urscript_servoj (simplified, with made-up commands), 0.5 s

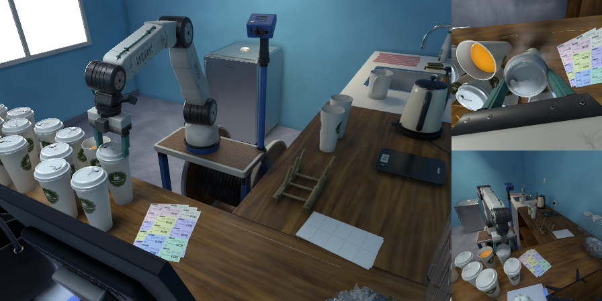R joints -13 20 79 -8 81 5, 844 78 196, 2 -14 -99, -17 98 -14, 79. Camera 1416 825 689, -74 -45 -50, -51 86 -2
servoj([-0.2259, 0.3551, 1.3852, -0.1412, 1.4109, 0.0803])
rq_move(71)

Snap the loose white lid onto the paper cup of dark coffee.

servoj([-0.1758, 0.3536, 1.3994, -0.0154, 1.3881, 0.0093])
rq_move(79)
